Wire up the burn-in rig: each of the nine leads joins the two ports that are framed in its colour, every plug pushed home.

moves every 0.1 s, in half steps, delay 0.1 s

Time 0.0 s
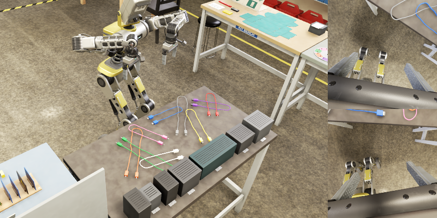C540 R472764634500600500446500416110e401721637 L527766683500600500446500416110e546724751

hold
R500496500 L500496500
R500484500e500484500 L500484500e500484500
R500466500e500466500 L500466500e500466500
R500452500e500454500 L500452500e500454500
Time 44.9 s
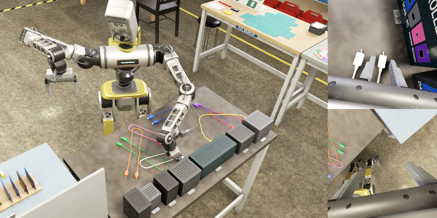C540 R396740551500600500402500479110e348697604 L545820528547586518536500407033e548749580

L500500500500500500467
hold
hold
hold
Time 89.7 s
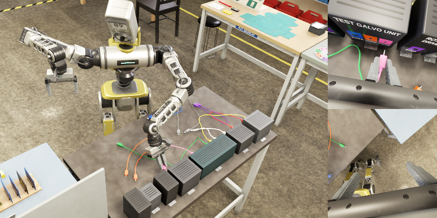C540 R396740551500600500402500479110e348697604 L521809501534586462425500434015e544738577

hold
L511500490
L522502482503500501500
L521502481
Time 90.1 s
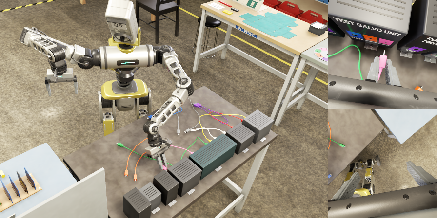C540 R396740551500600500402500479110e348697604 L522809501534586462425500434015e544738577

L517500480
L515498480
L518500479
L520500479
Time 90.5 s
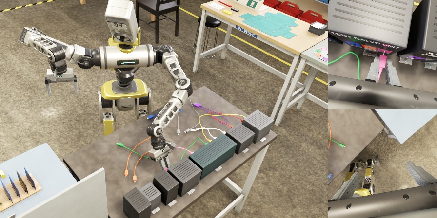C540 R396740551500600500402500479110e348697604 L526809497533587464425501434015e542740576

L520500479
L522502476
L522502476
L517502482
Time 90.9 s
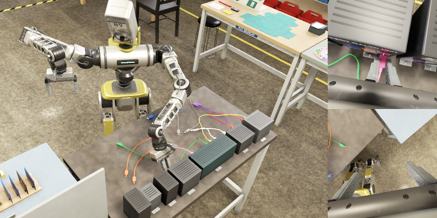C540 R395740552500600500402500479110e348697604 L527809496532588465425501434015e541741576

L508502493
L503502497
L501500502
L499500503
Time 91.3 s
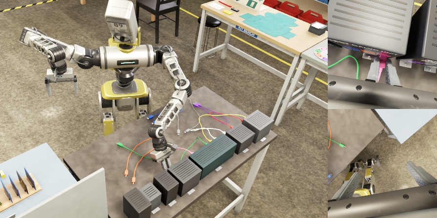C540 R396740551500600500402500479110e348697604 L527809495533587464425501434015e542741576

hold
hold
L499500503500500500511
hold
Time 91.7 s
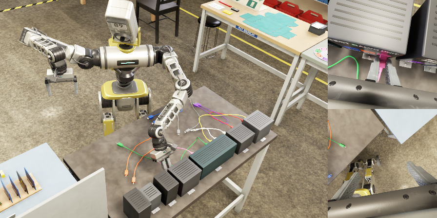C540 R396740551500600500402500479110e348697604 L527809495533587463425500434015e542741576

hold
hold
L495490504
L487472511
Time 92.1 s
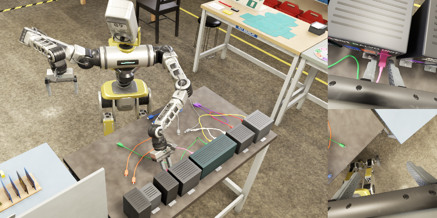C540 R396740551500600500402500479110e348697604 L527809496533587463425500434026e543740577

L465458514500508500500e507468502
L437454512500520500500e497464499
L416464508500534500507e491472499
L405480500500546500500e484486495
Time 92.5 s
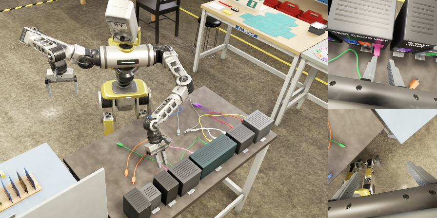C540 R396740551500600500402500479110e348697604 L517801498529587459419500442026e543735577

L404496496500552500500
L405506493500556500500
L409522492500554500500
L417536489500548500500
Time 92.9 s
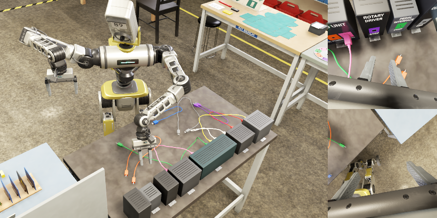C540 R396741551500600500402500479110e348697604 L497800498512587451403500477033e539734575

L435546488501536502500
L461544483499520503500e469528495
L483532487498510501500
L496516493
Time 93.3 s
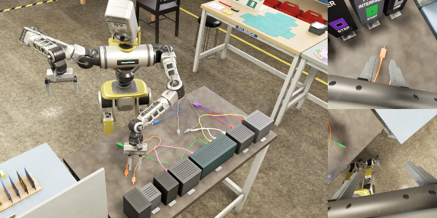C540 R396741551500600500402500479110e348697604 L486809495500586450400500499033e532741574

hold
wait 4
L502500499
hold
hold
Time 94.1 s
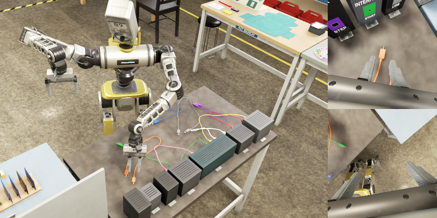C540 R396740551500600500402500479110e348697604 L485810494500586450400500500033e531742574

hold
L501518489
L502538480502500499500
L499542479
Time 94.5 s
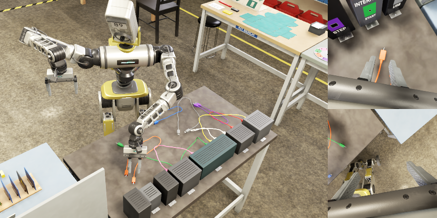C540 R396740551500600500402500479110e348697604 L486813493500586450400500500033e530743574

L498532480
L499524485
L501516491
L501508496
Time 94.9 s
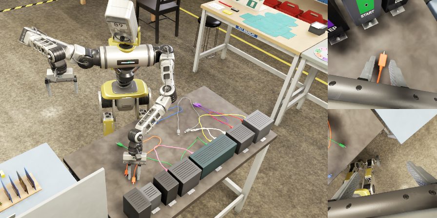C540 R396740551500600500402500479110e348697604 L486820489500587450400500500033e523749574

hold
hold
L500500500500500500467
hold
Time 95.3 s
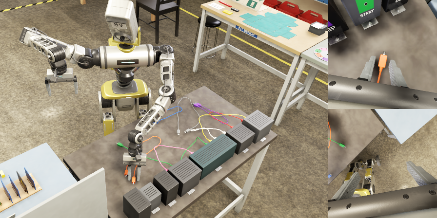C540 R396740551500600500402500479110e348697604 L485820489500587450400500500033e522750574

hold
hold
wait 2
L503478501
L506456504500498500500
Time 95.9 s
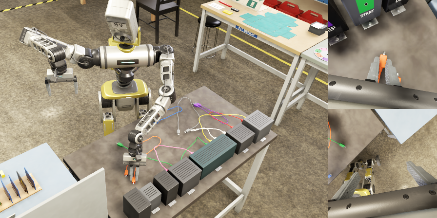C540 R396740551500600500402500479110e348697604 L486820489500587450400500500015e522750574

L520434510500488500500e539450498
L535426518500474500500e544444498
L556430530500462500500e554444503
L570446540500456500500e558450509
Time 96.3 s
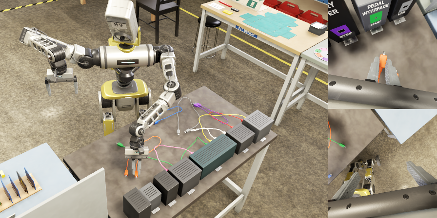C540 R396740551500600500402500479110e348697604 L491806492506587450401500487015e533738574

L580466545500452500500
L585484548502450499500
L588502549502452499500
L590514549500454500500e550496519
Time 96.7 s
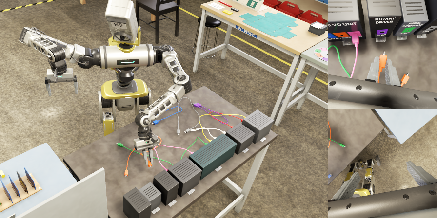C540 R396741551500600500402500479110e348697604 L508800501523587456411500454015e544733577

L585528542500464500500e547500520
L576538528502476499500
L557540507502488499500
L537534492
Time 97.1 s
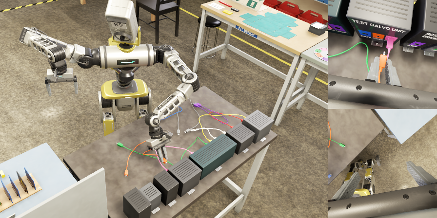C540 R396741551500600500402500479110e348697604 L525806509533587462424500435015e552735581

L516520491
hold
hold
hold
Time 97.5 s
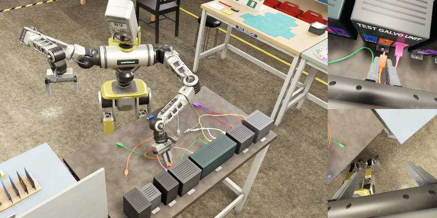C540 R396740551500600500402500479110e348697604 L528809507533587463425500434015e552737581

L500500500
L502500499
L511500490
L519498481499498503500
L520500479
L519500481
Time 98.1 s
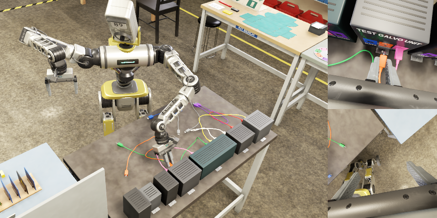C540 R396740551500600500402500479110e348697604 L530809505533587463425500434015e553737581

L516500484
L513500483
L517498482
L520500479
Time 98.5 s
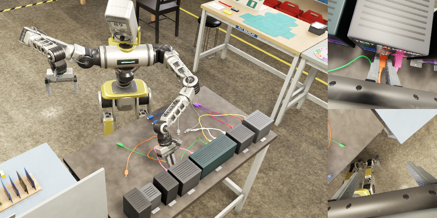C540 R396740551500600500402500479110e348697604 L533809502532587463425499434015e552738580

L522500476
L518500479
L512500486
L508500491
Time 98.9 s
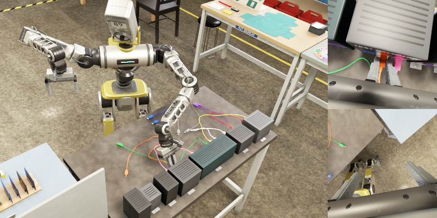C540 R396740552500600500402500479110e348697604 L534809501531588464425500434015e551739580

L503500497
L500500500
hold
hold
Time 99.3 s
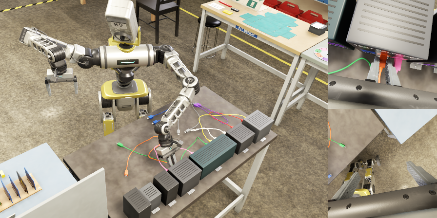C540 R396740551500600500402500479110e348697604 L534809501532587463425499434015e552738580

L500500500499500498511
hold
L500500500500500500500
hold
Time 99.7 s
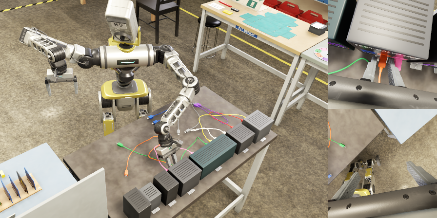C540 R396740551500600500402500479110e348697604 L534809501533587462425500434026e552738580

L499496503e499492498
L494480513e507476502
L492460526500502500500e522470510
L504446551499512498500e555460533
